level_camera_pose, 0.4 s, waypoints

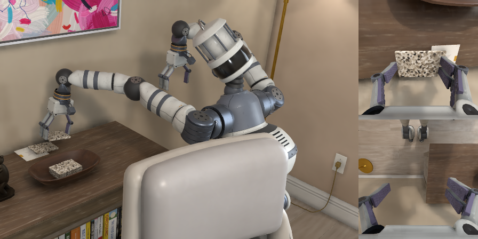R 43 651 1753, 0 100 0, -69 0 -73, 120. L -404 838 1608, -15 99 -8, -68 -16 -71, 95. Camera 899, 4 41 91, 100 -9 0
R511663688500600500431500427120 L399709652485599492432484429095

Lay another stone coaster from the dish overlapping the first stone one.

L397718656483598491432482429089
